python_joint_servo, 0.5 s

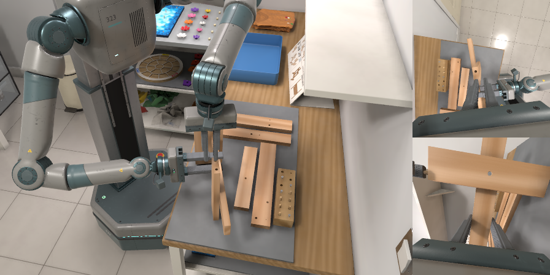R joints 15 38 -49 111 -14 -3 -40, 583 -40 931, 66 75 0, 0 0 -100, 50. L joints 108 -7 -111 68 -65 76 27, 633 -136 1078, 1 0 -100, -66 -75 -1, 15. Torso joints 771. Base. Camera 1085 -628 1818, -49 51 -71, 73 68 -1
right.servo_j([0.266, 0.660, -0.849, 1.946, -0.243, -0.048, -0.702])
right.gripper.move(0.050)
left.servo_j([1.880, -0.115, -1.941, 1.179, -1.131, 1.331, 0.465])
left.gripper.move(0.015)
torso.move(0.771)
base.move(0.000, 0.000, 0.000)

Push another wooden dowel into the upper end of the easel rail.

right.servo_j([0.269, 0.660, -0.850, 1.944, -0.241, -0.047, -0.700])
right.gripper.move(0.040)
left.servo_j([1.852, -0.121, -1.954, 1.174, -1.141, 1.314, 0.465])
left.gripper.move(0.016)
torso.move(0.769)
